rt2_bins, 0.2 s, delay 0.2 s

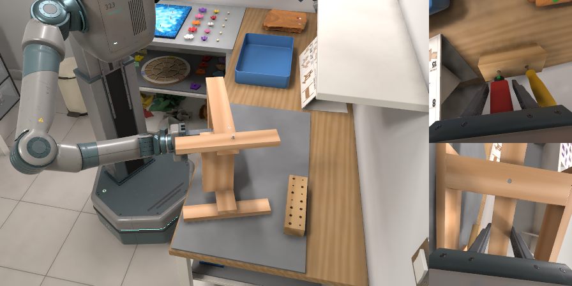R 589 -15 958, 65 76 0, -4 4 100, 50. L 424 988 917, 50 22 -84, -40 92 0, 66. Base. Camera 1178 -664 1818, -49 51 -71, 73 68 -1

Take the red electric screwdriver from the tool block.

0 128 128 128 128 128 128 176 128 128 127 128 128 128 238 128 128 128
